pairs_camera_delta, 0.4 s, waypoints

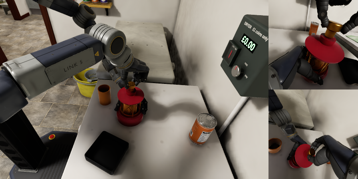R -11 -21 583, -5 75 66, 65 -47 59, 23, tips 19 28 124, 23 66 125, 6 65 124, -10 40 64, -21 39 57. L -16 90 688, -10 98 -15, -100 -9 4, 96, tips 15 14 122, 21 -104 125, 4 -108 125, -12 -105 123, -28 -102 103. Base. Camera 556, 5 -75 -66

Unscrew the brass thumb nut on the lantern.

R: position x=+1 y=-2 z=+0 rotation rx=+2.1 ry=-31.2 rz=-27.5 grip=-19 thumb thumb_x=-7 thumb_y=+17 thumb_z=-5 index index_x=-1 index_y=-9 index_z=-2 middle middle_x=+0 middle_y=-6 middle_z=-2 ring ring_x=+0 ring_y=+0 ring_z=-5 little little_x=+1 little_y=+1 little_z=-3 | L: position x=-2 y=+3 z=+1 rotation rx=+0.0 ry=+0.2 rz=+0.1 grip=-6 thumb thumb_x=-4 thumb_y=-32 thumb_z=+5 index index_x=-2 index_y=+15 index_z=+3 middle middle_x=+2 middle_y=+15 middle_z=+1 ring ring_x=+2 ring_y=+10 ring_z=+2 little little_x=+0 little_y=+0 little_z=+0 | base forward=+0 left=+0 turn_left=+0.0
